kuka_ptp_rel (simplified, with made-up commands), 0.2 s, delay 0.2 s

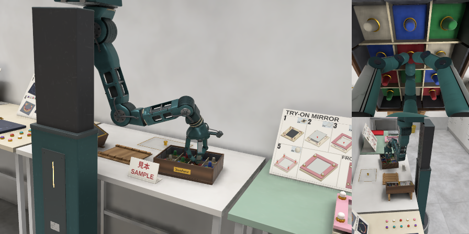R joints 77 12 98 31 -83 130, 227 -391 58, 0 -3 -100, -91 40 -1, 7, tips 0 -11 152, 11 6 152, -10 6 152. Torso joints 770. Base. Camera -971 -890 538, 87 44 -23, 46 -88 6

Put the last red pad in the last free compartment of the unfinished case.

PTP_REL {A1 0.02, A2 0.06, A3 0.13, A4 0.00, A5 -0.17, A6 0.08}
GRIP(7.6)
SET_thumb({thumb_x 0.0, thumb_y -7.2, thumb_z 3.1})
SET_index({index_x 9.1, index_y 5.1, index_z 4.1})
SET_middle({middle_x -8.1, middle_y 4.0, middle_z 4.0})
